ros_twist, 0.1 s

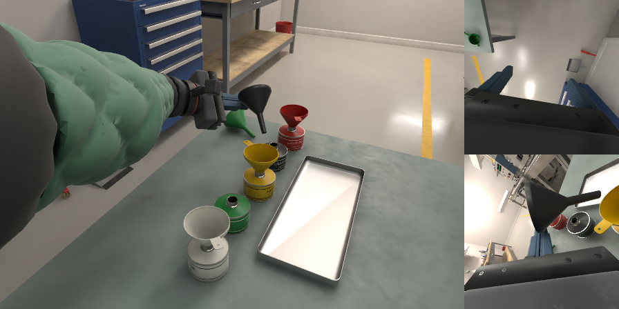R 835 -561 156, 87 -40 -29, -49 -59 -64, 0. L 912 -28 459, 0 0 -100, 0 100 0, 110. Camera 270 -907 460, 69 46 -55, 56 -83 1

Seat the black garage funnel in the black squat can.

right_twist: {linear: {x: 0.120, y: -0.046, z: 0.036}, angular: {x: 0.55, y: -0.87, z: -0.67}}
right_gripper: {position: 0.000}
left_twist: {linear: {x: 0.000, y: 0.001, z: 0.000}, angular: {x: 0.00, y: 0.00, z: 0.00}}
left_gripper: {position: 0.110}
